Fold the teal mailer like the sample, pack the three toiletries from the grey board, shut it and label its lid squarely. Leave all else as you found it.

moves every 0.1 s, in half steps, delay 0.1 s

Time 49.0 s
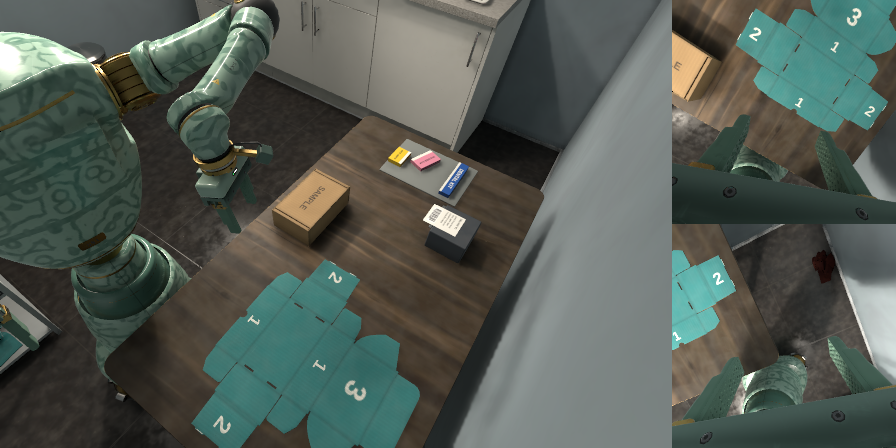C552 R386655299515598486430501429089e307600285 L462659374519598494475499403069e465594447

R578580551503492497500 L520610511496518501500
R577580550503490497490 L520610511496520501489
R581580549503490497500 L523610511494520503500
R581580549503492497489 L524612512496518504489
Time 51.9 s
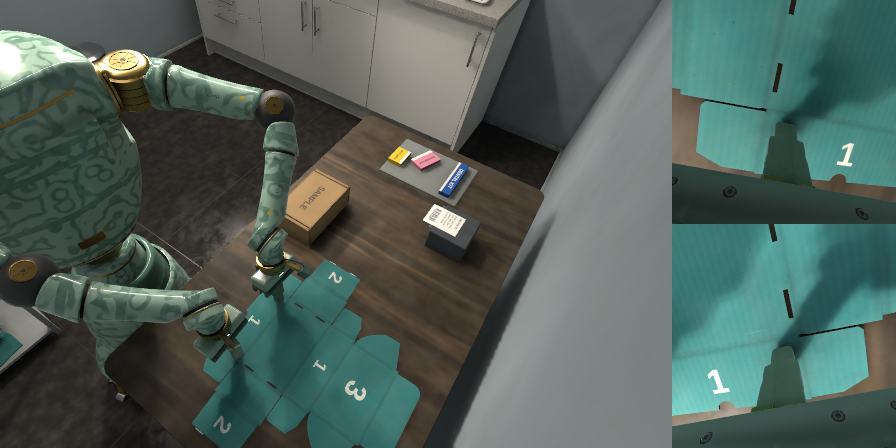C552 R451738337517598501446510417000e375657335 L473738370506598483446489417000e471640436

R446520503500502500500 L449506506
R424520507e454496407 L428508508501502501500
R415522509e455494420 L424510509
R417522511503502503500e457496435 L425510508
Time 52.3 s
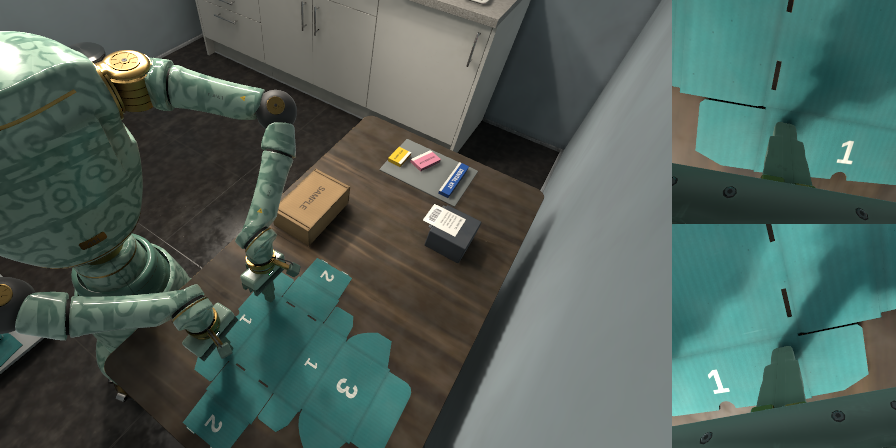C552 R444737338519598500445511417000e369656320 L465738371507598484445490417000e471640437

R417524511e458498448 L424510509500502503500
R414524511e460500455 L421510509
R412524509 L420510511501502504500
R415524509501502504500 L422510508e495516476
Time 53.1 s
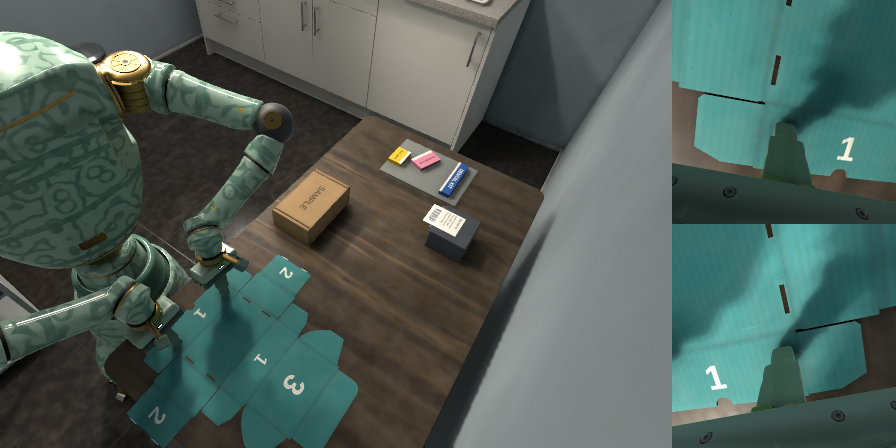C552 R413737341520598500444511418000e352651299 L435737374507598483443490418000e470644430

L472510503
R480524503
hold
hold
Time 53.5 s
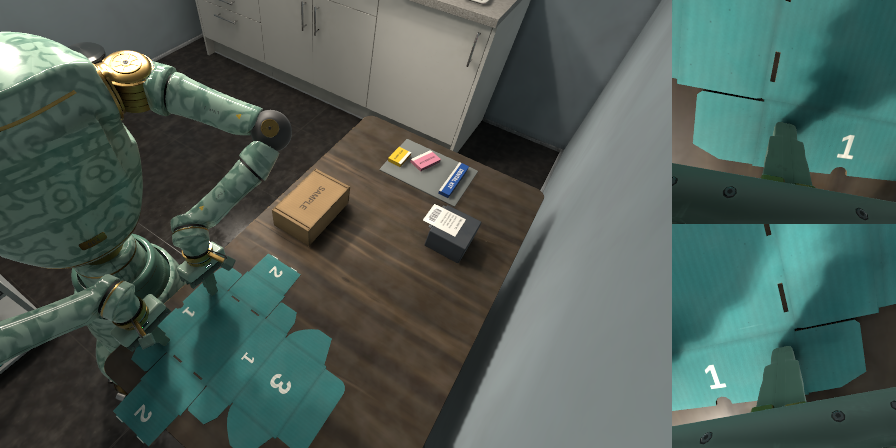C552 R407737342520598500443512419000e349651297 L429738375507598483442490419000e469647428

R469518514 L478510512
R456510525 L463506523
R462492522 L468490522
R479474507501500507510 L490472516504500504510
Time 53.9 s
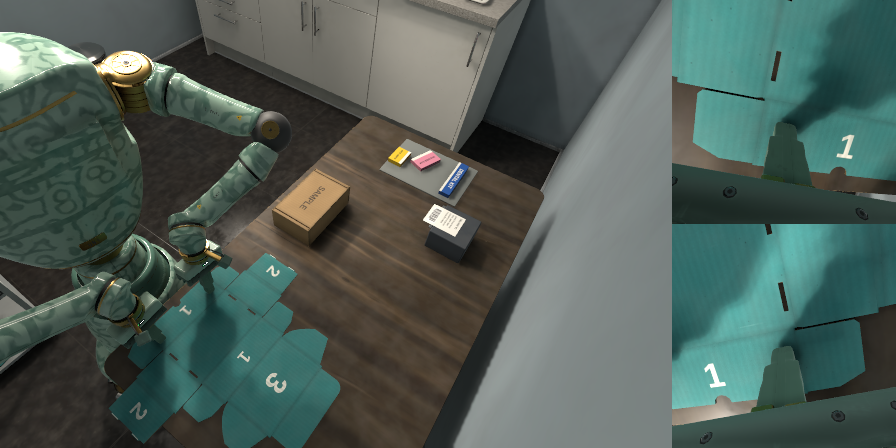C552 R403736344519598500443511419000e348651296 L426737377506598483442490419000e469648428

R484468473506500517508 L530468532511500511508e516452538
R475482448512498525540 L556484557520502520540
R468508447512498520540 L553510560514502517540
R468530458506498508535 L533530549504500507539
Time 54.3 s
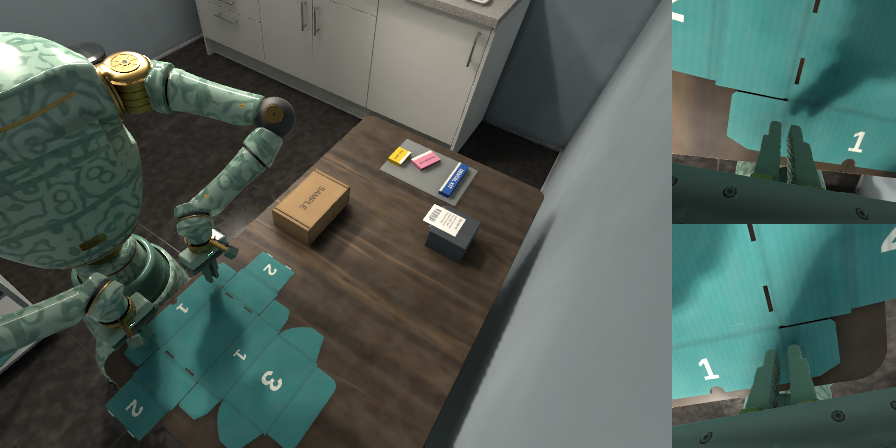C552 R398732339508600504443508419027e345646293 L430733384499600491443492418024e471641436

R477532478500500503500 L514530528e495524534
R491520492 L504520510501500499500e495524517
R499510499
hold
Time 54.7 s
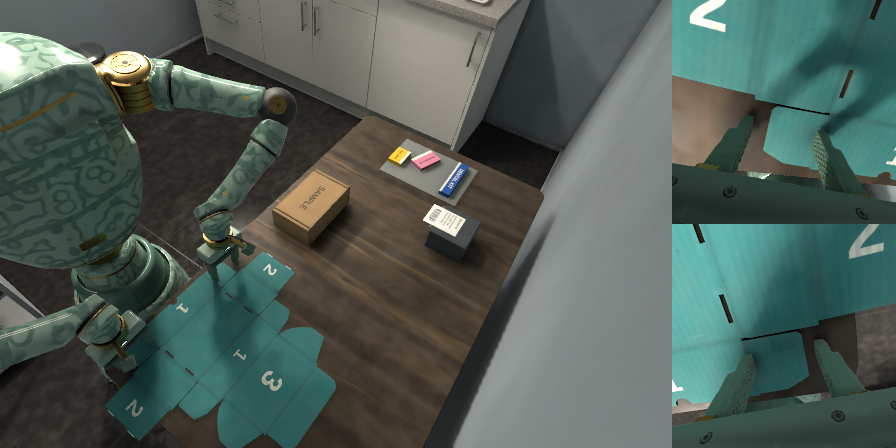C552 R394737333504600507443508418062e341648291 L434738391495600493443492418062e471643445

hold
R506502508 L491504486500502500500
R512500517501502499500 L486502475
R511496514 L487498476
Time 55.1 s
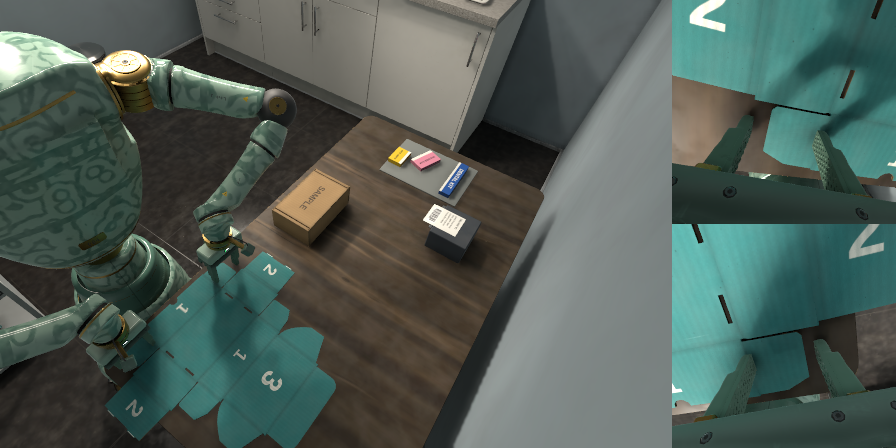C552 R394737334504600506443507418062e342648291 L434738390496600495442493419064e471644443

R506492506 L494492489
R501484504 L497482497
R501476507 L496476496499502501500
R504472507 L494472492
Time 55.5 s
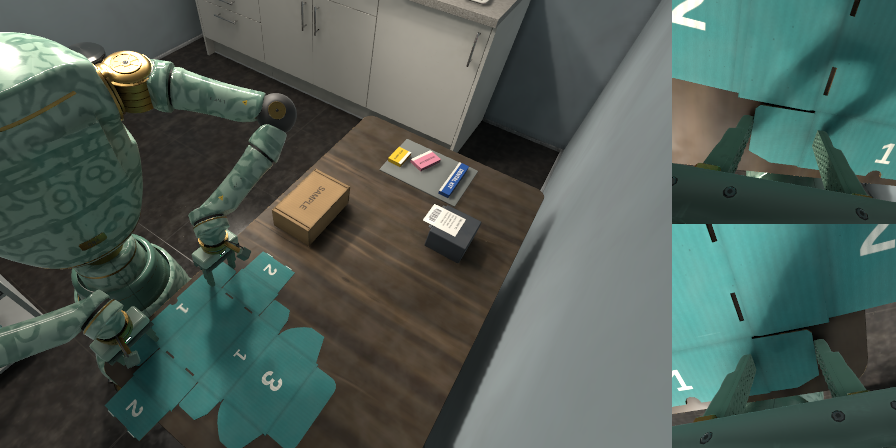C552 R396735336504600507442508419062e343648292 L432736387496600494442493419063e471643440

R507470510 L491470489
R509470514 L490470487
R507474513503502497500 L490474490496500501500
R494492494517500488500 L506492508483500512500
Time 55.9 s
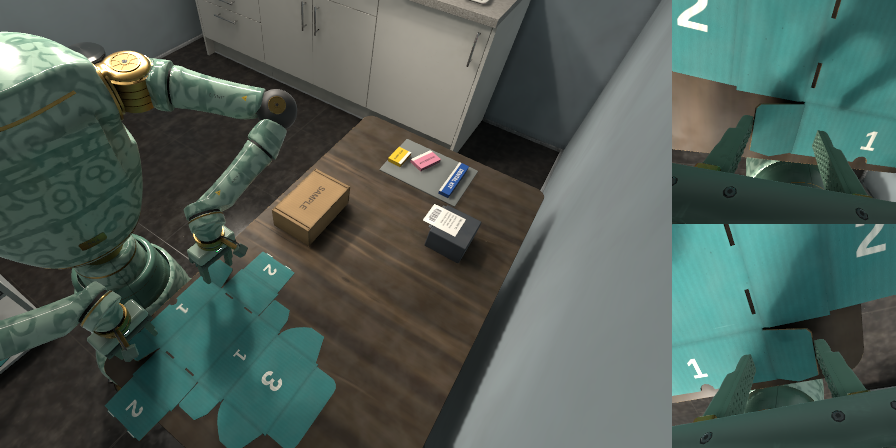C552 R397730337504600506442508419062e344644291 L431730386496600495441493419063e471640440

R479512476531500480500 L520512528471500522500
R477526478536500474500 L519524527464500526500
R490528493535500473500 L507524510464500526500
R507518510525500480500 L493514490472500520500
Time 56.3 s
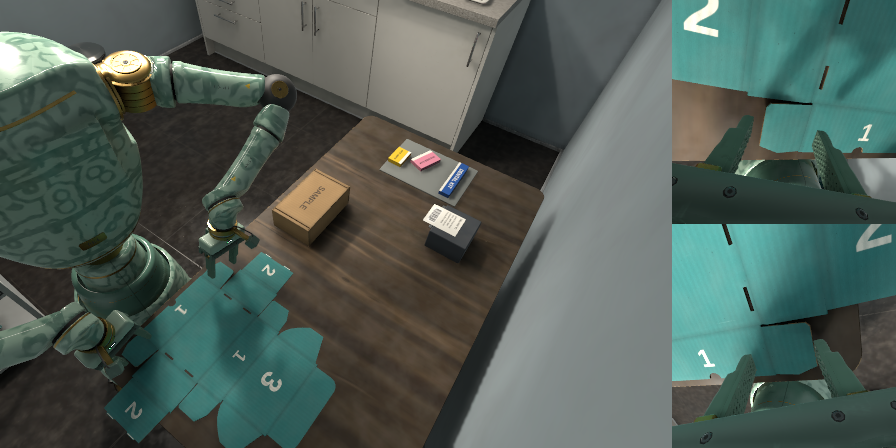C552 R394731334517596524444529423062e329649286 L434732389483596477444471422063e469641458

R517502522515500487500 L484500476483500512500
R520482528 L481482473
R519470527500500500490 L480470475500500500489
R517468522496500504500e535474501 L483468478504500496500
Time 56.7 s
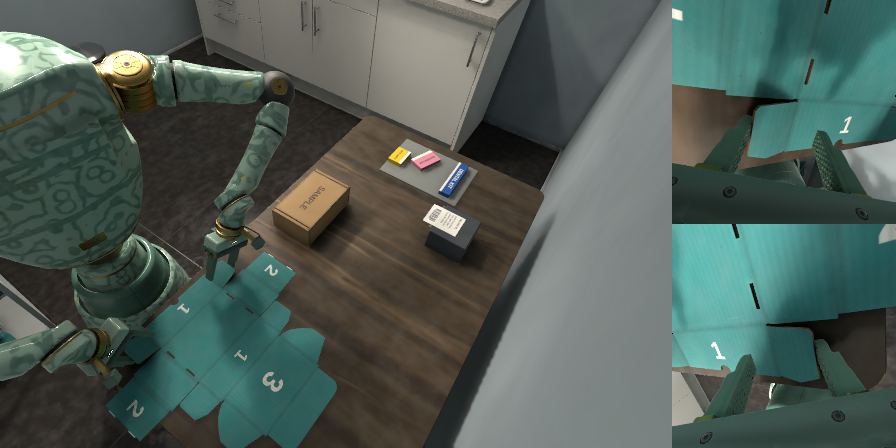C552 R397731337527589536448545428062e323654286 L431732386474590464448455427063e468643461

R514472520493500504479 L484472482507500496483
R516480524493500504500 L481480479507500496500
R519492527496500504487 L478490473503500497488
R520504528501500499500 L478504471499500501500e505508460
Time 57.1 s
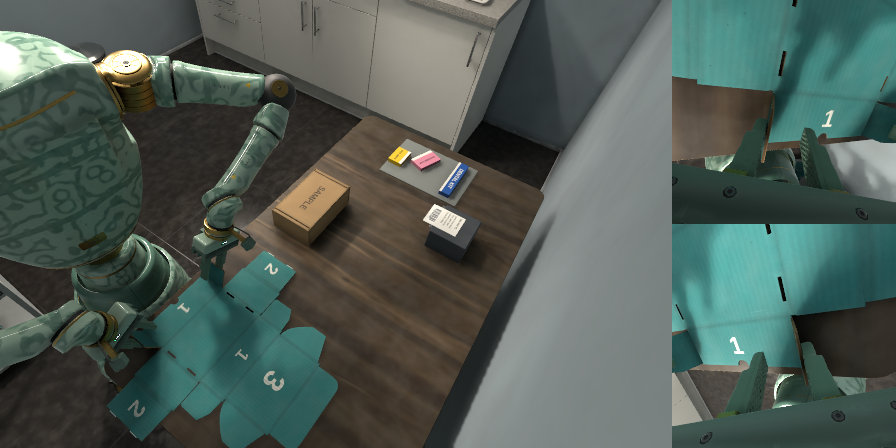C552 R400726342524592532446540426037e331649287 L428727381477592468446460426036e470642456

R522514529504500496500 L478516471496500504500
R519526529504500496500 L477524472
R519532527 L480530475
R514534520 L484534482
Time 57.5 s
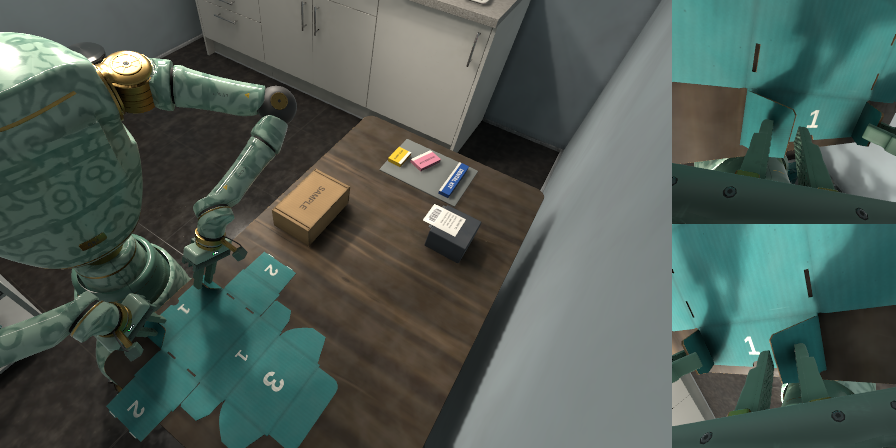C552 R405728348525591534447542427024e336653290 L423729375475591466447458426024e470645447

R509530511 L491530489
R503516506 L496516496
R500506503
hold
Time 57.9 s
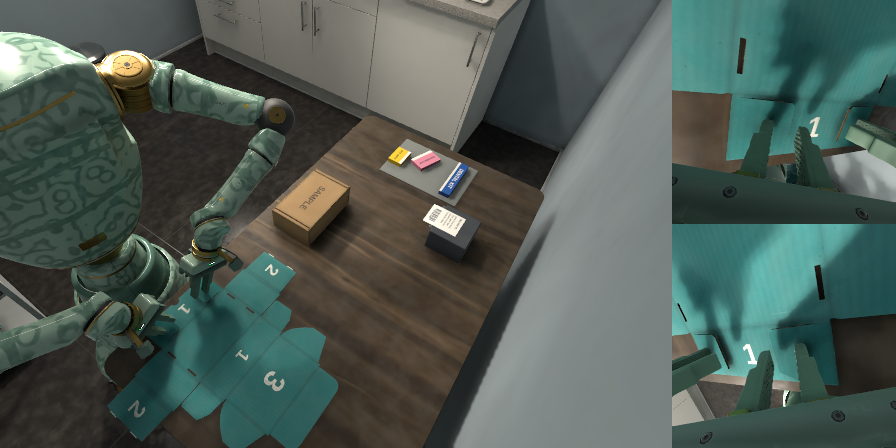C552 R407734351525591534447542427024e339657293 L421735372476591466447458426024e469649443

R500500500499500501508 L500496500500500500508
R501468484493500507500 L516464504507500496500
R504436462485500513513 L535434507514500489513
R518438436482500513500 L565440502520500486500
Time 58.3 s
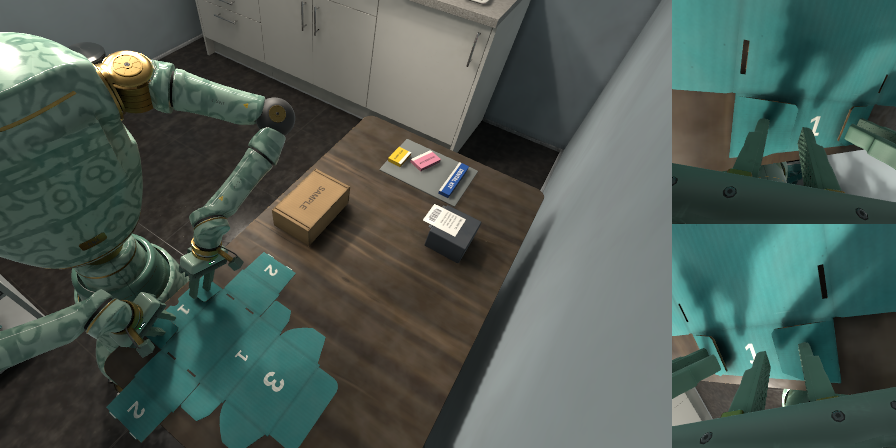C552 R407731350523592532446539426032e340654293 L423732372477592468446461425032e470647443

R530462415482500513512 L590464496520500486512
R540480402482500513500 L605480490518500487500
R543486402483500512506 L607488487517500488506
R546498408485500510500 L603500483514500489500e501478473
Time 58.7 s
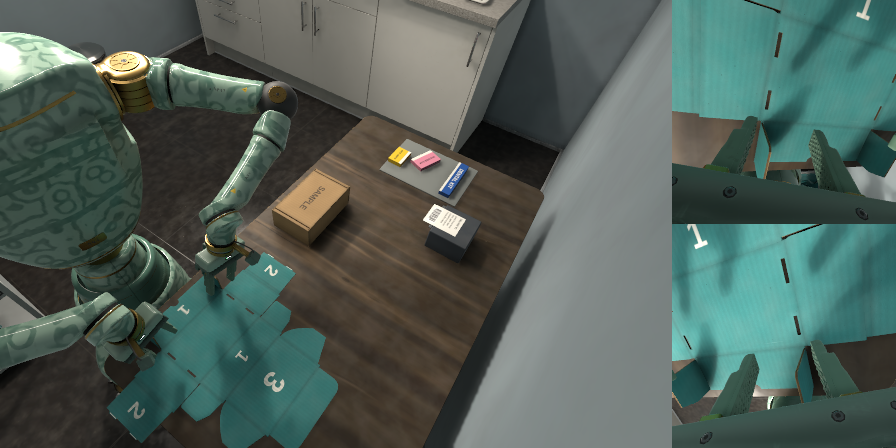C552 R413722333514597519443524421055e345643292 L440723372486597481443476421055e472637442

R550512409486500511500 L600512478513500490500
R553528417489500509500 L594530472511500491500
R554542427490500504500 L585544471510500493500
R545554446492500503500 L565554474506500494500
